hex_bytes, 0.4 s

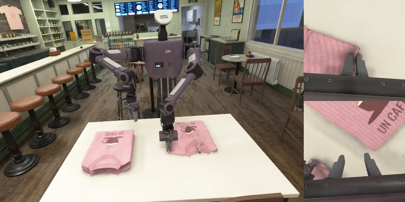R -159 570 977, 1 99 -14, -65 11 75, 43. L 58 734 857, 0 100 -9, -100 0 0, 6. Base. Camera 752, -3 42 91, 100 7 0

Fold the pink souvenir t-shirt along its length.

7DE7A98197FF80978C9B280B7FE7278057FC7CDF61800800800
